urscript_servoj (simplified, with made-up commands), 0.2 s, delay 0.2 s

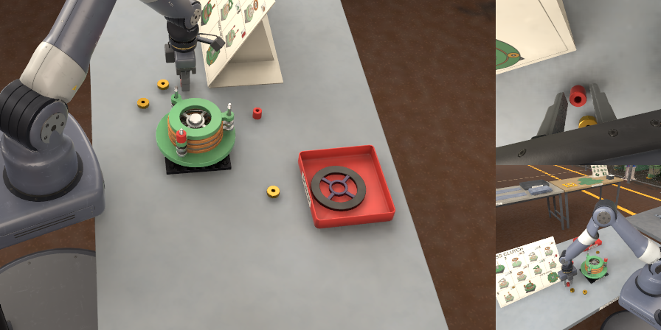R joints -29 56 85 -1 38 47, 478 229 819, 1 0 -100, -30 -95 0, 35. Torso joints 541. Base. Camera -95 -1137 2277, 31 56 -77, 90 -44 5
servoj([-0.5041, 0.9811, 1.4825, -0.0090, 0.6683, 0.8163])
rq_move(175)
set_torso([0.541])
set_base([0.000, 0.000, 0.0000])

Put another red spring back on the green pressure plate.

servoj([-0.5049, 0.9847, 1.4799, -0.0097, 0.6680, 0.8179])
rq_move(255)
